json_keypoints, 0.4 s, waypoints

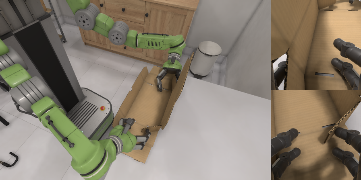R 606 -99 814, 10 76 -65, 99 -12 0, 56, tips 18 -35 147, 18 37 147, -18 35 146, -18 -35 147. L 629 156 814, 27 -87 -41, -96 -25 -11, 54, tips 18 35 147, 18 -35 147, -18 -35 146, -18 35 147. Base. Camera 716 -317 1383, -30 53 -79, 86 52 2
{"right": {"points": [594.1, -189.5, 891.5, 568.0, -94.0, 813.9, 643.2, -103.2, 814.2], "thumb": [18.4, -34.8, 146.9], "index": [18.4, 37.0, 146.8], "middle": [-18.4, 35.1, 146.3], "ring": [-18.4, -35.1, 147.0]}, "left": {"points": [596.5, 260.2, 863.1, 593.7, 146.7, 809.5, 665.0, 165.2, 817.7], "thumb": [18.4, 34.9, 146.6], "index": [18.4, -35.2, 146.8], "middle": [-18.4, -35.3, 146.4], "ring": [-18.4, 35.2, 146.6]}, "base": [0.0, 0.0, 0.000]}

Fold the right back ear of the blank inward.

{"right": {"points": [580.7, -203.3, 907.2, 541.1, -107.4, 829.9, 637.5, -116.8, 829.5], "thumb": [18.4, -46.0, 146.9], "index": [18.4, 48.7, 146.8], "middle": [-18.4, 46.4, 146.5], "ring": [-18.4, -46.3, 147.0]}, "left": {"points": [593.5, 257.8, 844.7, 598.6, 147.1, 790.0, 655.2, 161.7, 797.5], "thumb": [18.4, 34.8, 146.6], "index": [18.4, -31.0, 146.1], "middle": [-18.4, -35.5, 146.1], "ring": [-18.4, 40.0, 148.9]}, "base": [0.0, -0.1, 0.000]}
